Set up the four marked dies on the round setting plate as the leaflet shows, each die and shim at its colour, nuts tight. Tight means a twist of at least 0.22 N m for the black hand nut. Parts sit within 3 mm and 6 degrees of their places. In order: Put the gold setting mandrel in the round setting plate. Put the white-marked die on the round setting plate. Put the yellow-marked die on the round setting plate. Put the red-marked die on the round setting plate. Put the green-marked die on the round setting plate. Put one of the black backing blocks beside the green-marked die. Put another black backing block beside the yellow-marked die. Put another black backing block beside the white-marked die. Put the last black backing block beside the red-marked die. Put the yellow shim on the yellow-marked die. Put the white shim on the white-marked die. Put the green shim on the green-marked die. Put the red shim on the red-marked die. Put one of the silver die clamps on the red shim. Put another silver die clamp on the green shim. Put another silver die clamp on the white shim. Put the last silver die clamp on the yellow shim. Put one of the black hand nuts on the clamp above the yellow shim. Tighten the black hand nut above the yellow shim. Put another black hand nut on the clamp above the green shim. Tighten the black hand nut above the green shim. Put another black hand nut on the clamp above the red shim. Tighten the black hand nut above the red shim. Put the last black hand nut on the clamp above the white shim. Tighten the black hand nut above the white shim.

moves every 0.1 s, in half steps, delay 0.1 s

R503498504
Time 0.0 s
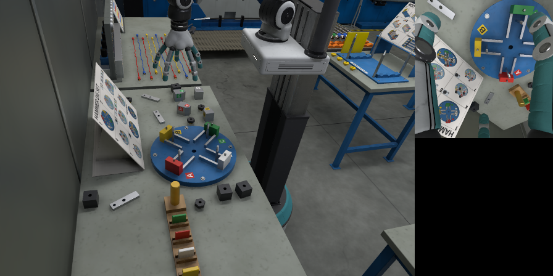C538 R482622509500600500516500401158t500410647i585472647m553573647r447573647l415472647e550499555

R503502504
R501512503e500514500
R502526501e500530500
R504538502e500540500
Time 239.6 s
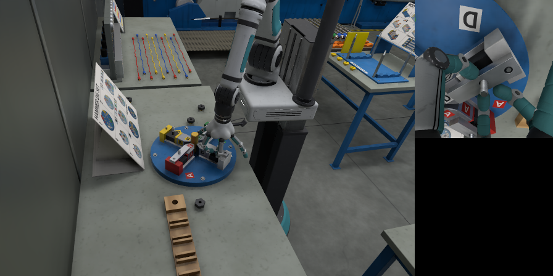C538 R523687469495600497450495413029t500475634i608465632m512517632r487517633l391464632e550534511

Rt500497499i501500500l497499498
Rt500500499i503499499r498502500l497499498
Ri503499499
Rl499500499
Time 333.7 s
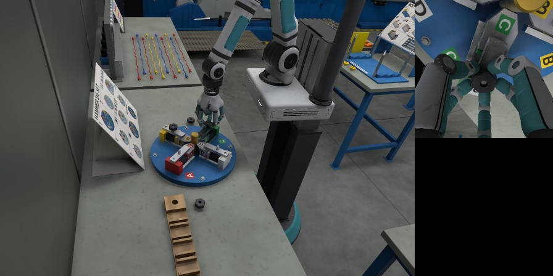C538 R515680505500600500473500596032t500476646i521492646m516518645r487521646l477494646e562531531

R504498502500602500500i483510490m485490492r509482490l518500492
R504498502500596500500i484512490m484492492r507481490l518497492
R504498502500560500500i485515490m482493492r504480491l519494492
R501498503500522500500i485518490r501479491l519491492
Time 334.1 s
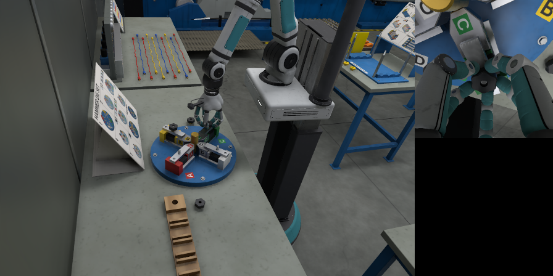C538 R515680505500600500540500592032t500477646i520487646m517517646r492522645l476498645e562531531

Ri486520490m482493492r499477491l518494492
R503498504i487521490m482492492r499476490l517499492
R503498504500504500500t500509496i488513492m490491494r502483492l513501494
Rt500503499i496505498m496497498r500494498l504501498
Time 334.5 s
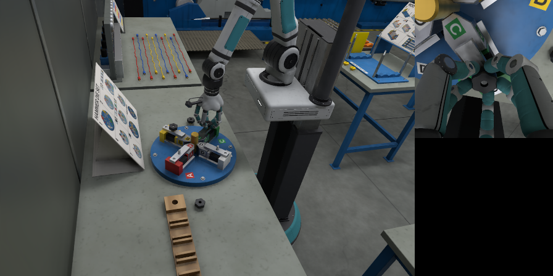C538 R515680505500600500543500590032t500477646i520488646m516518646r492523646l478491646e562531531

R503496504t500499500i500499500m501500500r500501500l500501500
Ri501500500l499500500
R503496504m500501500r499500500
R501480503t500500499i501502500r499500500l499499500
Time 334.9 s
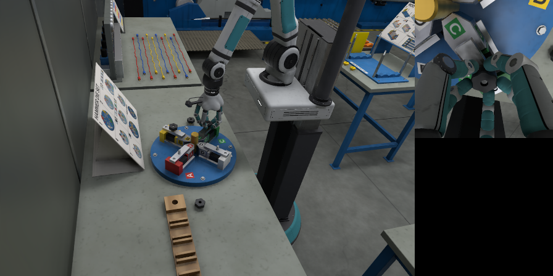C538 R515680505500600500544500590035t500474647i521485647m518519646r492524646l476492646e562531532

R500460504500498500500t500499499i502501499m501502499r498501499l499499499
R494452519500482500500t500499499l499499499
R485460535500464500500t500498500i503501500m500502500r497501500l499500500
R476486548500448500500i504503501m499502501r495500501l498500501
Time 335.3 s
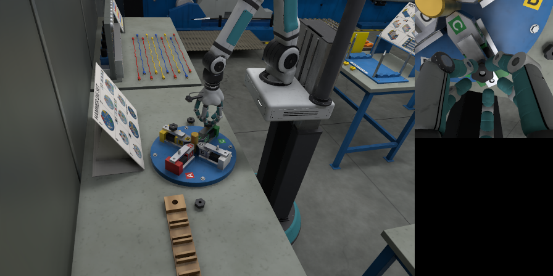C538 R514672508500600500536500593038t500473646i523486646m519520645r490525645l476491645e570528537

R471514557500436500500t500499501i503504501r495499501
R469528561500432500500t500499501m499501501r496499501l498500501
R469528561500432500500i501502500r497499501
R469526561502432501500i501501500m499501500
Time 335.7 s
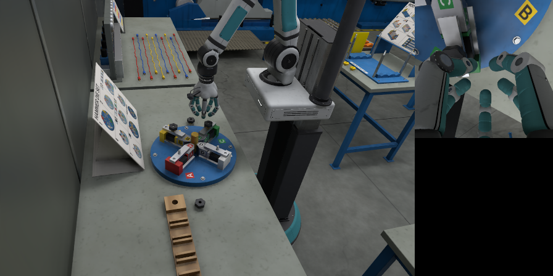C538 R508675520500600499489501599041t500472647i526490647m517522646r485524646l474491646e562530538

R469526561501432503500
R471528562501432503500
R471528562502432501500
R474528556500436500500
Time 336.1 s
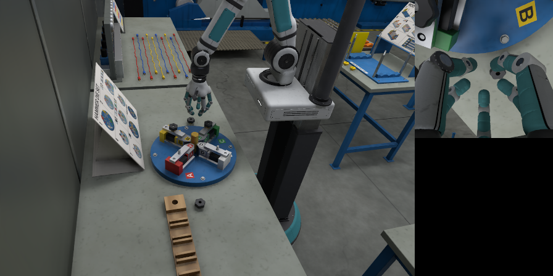C538 R500682533500600500442500581041t500472647i527491647m517523646r483523647l473491647e553533541

R479530548500446500500
R486534531502466501500
R494534515502484501500
R500520504
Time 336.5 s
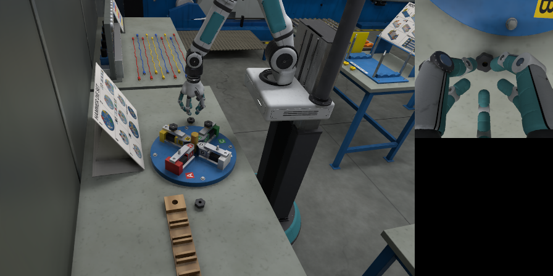C538 R496689541500600500418501558041t500472647i527491647m517523646r483523647l473491647e543537543

hold
hold
hold
R500514500
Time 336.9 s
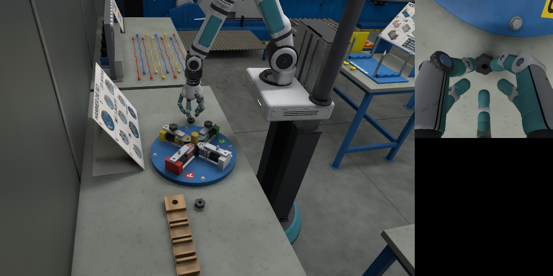C538 R496691541500600500418500557041t500472647i527491647m517523646r483523647l473491647e543538543

R500530500
R500538500500498500500
R500536500
R502530501
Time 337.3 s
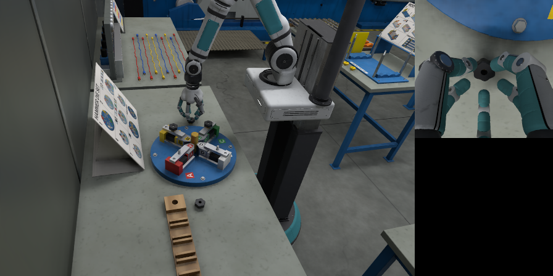C538 R496697541500600500417500556041t500472647i527491647m517523646r483523647l473491647e536542542

R502522501
R502510501
hold
hold
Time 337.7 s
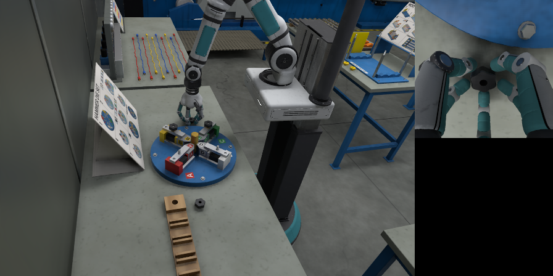C538 R496701541500600500417500556041t500472647i527491647m517523646r483523647l473491647e533544542

Rt500502500i498501500m499499500r501498500l502501500
Rt500505500i495502500m498496500r503495500l505502500
R502500501t500505500
Rt500505500i495502500m497496500r503495500l505502500
Rt500503499i496501498m498498499r503496498l504501498
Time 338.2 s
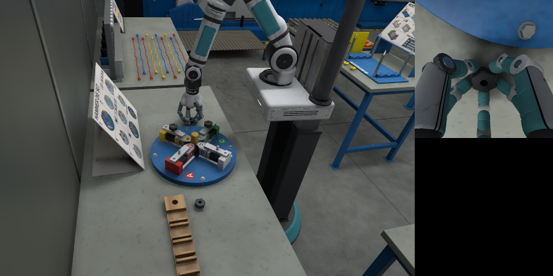C538 R496701541500600500417500556035t500475647i524492647m515521647r485521648l476492647e533544542

Rt500507496i490503495m494492495r507490494l510503495
Rt500512493i484505491m490486491r511485490l517505491
Rt500513493i482506490m489485490r512484489l518506490
R501494503m489486492
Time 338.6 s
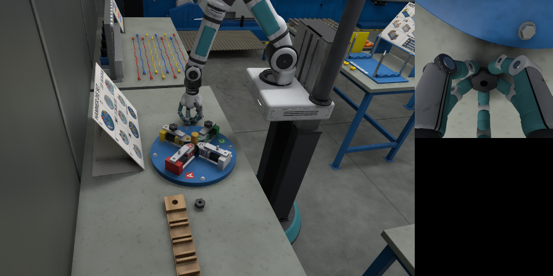C538 R496702541500600500417500556032t500476646i522493646m515519646r486519646l478493646e533544542

R502476501m489487492r511485491
R503454499499496502500l517505491
R500426491499484502500
R500410479500468500500
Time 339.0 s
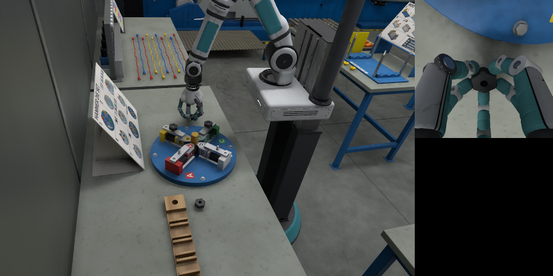C538 R495692540499600500415499552032t500476646i522493646m514519646r486519647l478493646e542538542

R497420460501440498500
R494444444501416498500
R491466436500406500500
R493482437498406499500
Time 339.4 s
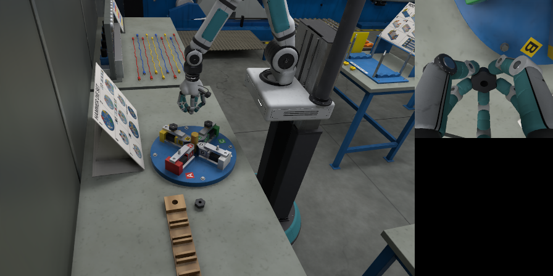C538 R495679529499600501400499498032t500476646i522493646m514520646r485519647l478493646e553533539

R493488437498406499500
R493488437500404500500
R493486437500404500500
R493486437498406499500
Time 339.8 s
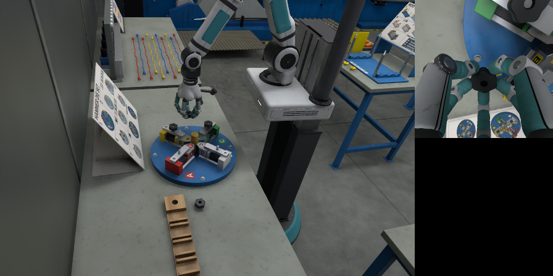C538 R493677514500600501426500433032t500476646i522493646m514520646r485519647l478493646e553534534

R495488438498406499500i483504491r512485490
R495488438498404499500
R495486438500404500500
R492486439499406502500
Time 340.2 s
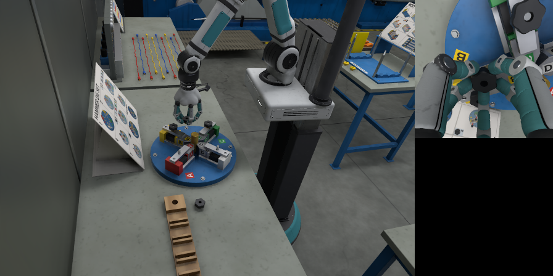C538 R492674500500600501489501401032t500476646i522493646m515519646r486519646l478493646e552535529

R494488440497406501500
R495488438498404499500
R495486438500404500500
R493486437500406500500
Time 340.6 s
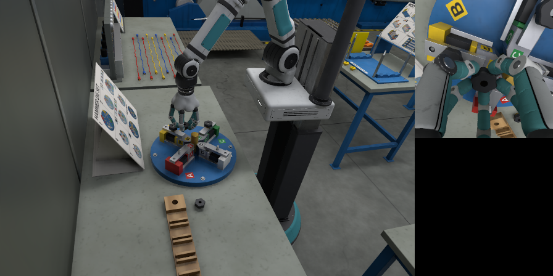C538 R490672486500600501557501418032t500476646i522493646m515519646r486519646l478493646e551536523

R495488438498406499500
R495488438498404499500
R494486440498404499500
R492486439497406501500
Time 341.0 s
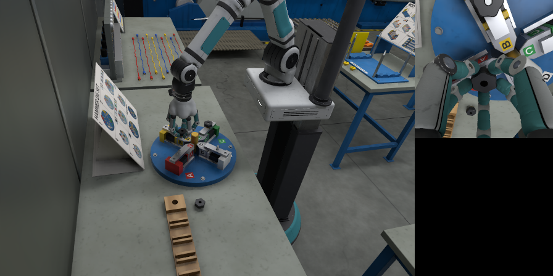C538 R489669472500600500597500476032t500476646i522493646m515519646r486519646l478493646e550539518

R495490443499412502500
R497496451500424500500
R498512470500450500500
R499526486497474501500
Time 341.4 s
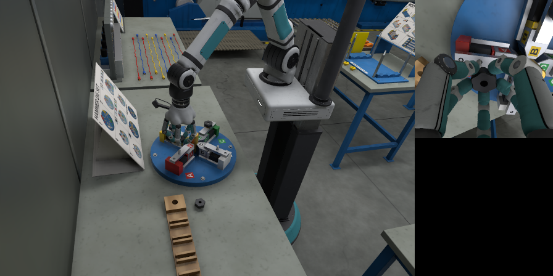C538 R488669461500600501595500530032t500476646i522493646m515519646r486519646l478493646e548542512

R500518496497490501500
R502504501
hold
hold
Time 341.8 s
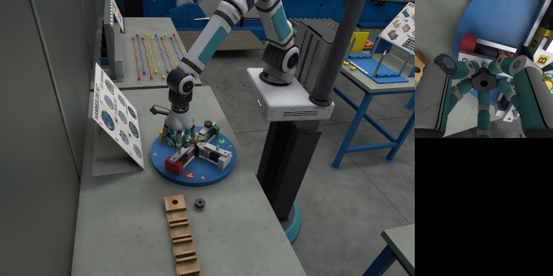C538 R488672460500600500594500535032t500476646i522493646m515519646r486519646l478493646e547543511

R501498503
R501502503
R504506502
R504508500
R504510500
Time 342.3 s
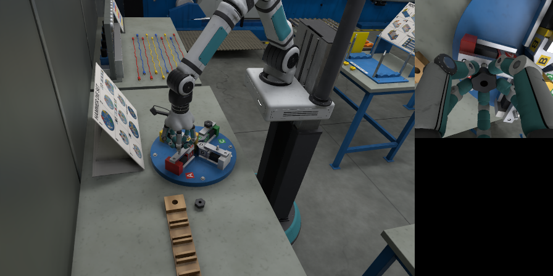C538 R488673460500600500594500534032t500476646i522493646m515519646r486520646l478493646e546544510

R504510502500498500500i483505491m488487491l517504491
R503510504
R501508503500500500500
R501508503
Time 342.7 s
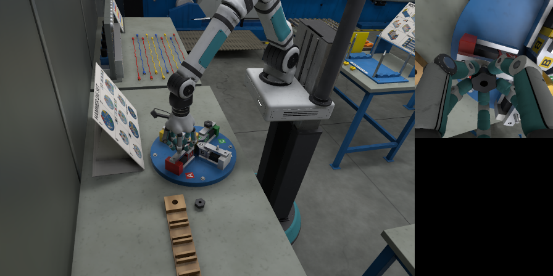C538 R488676460500600500594500535032t500476646i522493646m514519646r486519646l478492646e545545509

R502508501
R504510502
R503510504
R503510504
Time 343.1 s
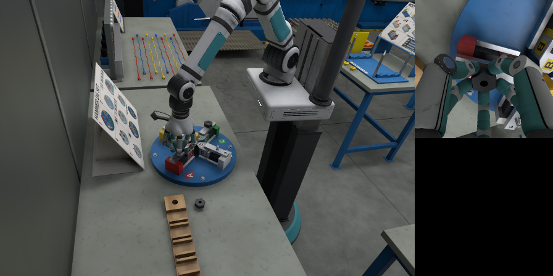C538 R488678460500600500594500535032t500476646i522493646m514519646r486519646l478492646e544546509

R501508503
R504510502
R502498501
Rr513486490
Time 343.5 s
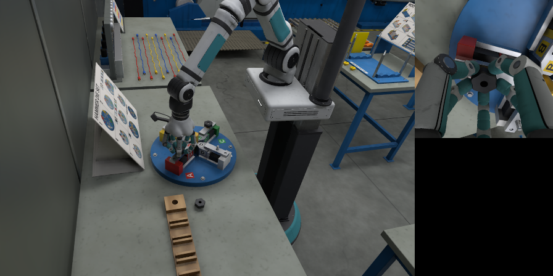C538 R488679460500600500594500535032t500476646i522493646m514519646r486519646l478492646e544546508

hold
R503498504
hold
hold
R503498504500542500500
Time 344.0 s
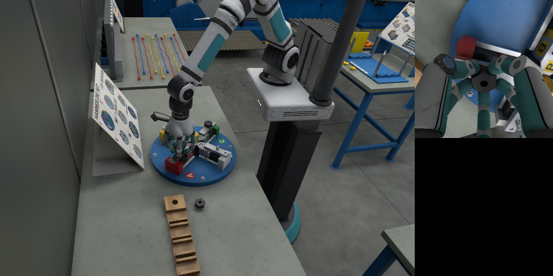C538 R488679460500600500594500535032t500476646i522493646m514519646r486519646l478492646e544546508

R503498504500586500500
R504498502500602500500
R502498501500604500500
R502498501500604500500
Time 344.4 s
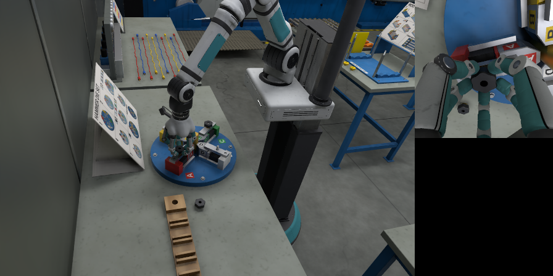C538 R488679460500600500594500466032t500476646i522492646m515519646r486520646l478493646e544546508

R502498501500604500500
R501498503500604500500
R501498503500602500500
R502500501500602500500
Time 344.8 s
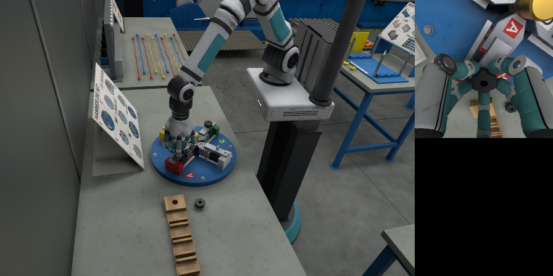C538 R488679460500600500543500410032t500476646i522492646m515519646r486520646l478493646e544546508

R502500501500604500500
R502498501500604500500i483506491m487488492r511486491
R501498503500604500500
R501500503500602500500
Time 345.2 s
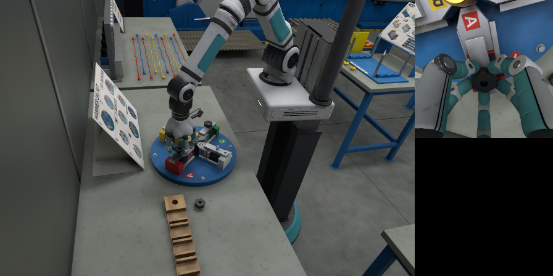C538 R488679460500600501467501405032t500476646i522492646m515519646r486520646l478493646e544546508

R501500503499602502500
R501500503499604502500
R501500503500604500500
R501500503500604500500
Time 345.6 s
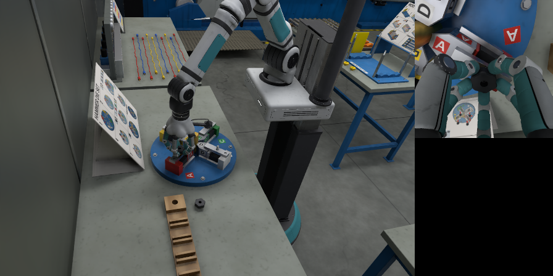C538 R488679460500600500411500455032t500476646i522492646m515519646r486519646l478493646e544546508

R501500503500604500500
R501500503500602500500
R501500503500602500500
R501500503499604502500
